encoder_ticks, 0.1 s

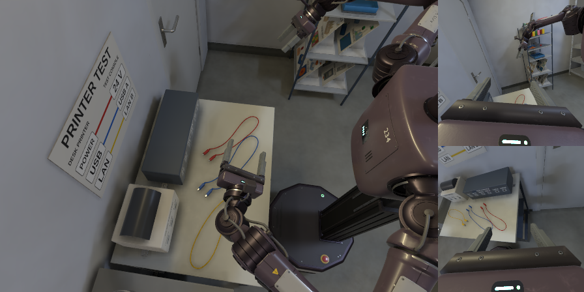R joints 71 129 -70 123 -46 30 -81, 368 -458 306, 60 32 -74, 16 -95 -28, 85. L joints 58 66 -57 109 -29 51 -133, 466 72 381, -7 -99 -8, -94 9 -33, 87. Torso joints 809. Base. Camera 491 409 1027, 7 -47 -88, -99 -15 0
2860,3513,1252,3452,1527,2389,1131,85,2709,2795,1399,3286,1720,2623,535,87,809,0,0,2048

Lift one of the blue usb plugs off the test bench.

2850,3465,1246,3507,1553,2322,1149,45,2648,2851,1423,3330,1769,2563,605,47,809,0,0,2048
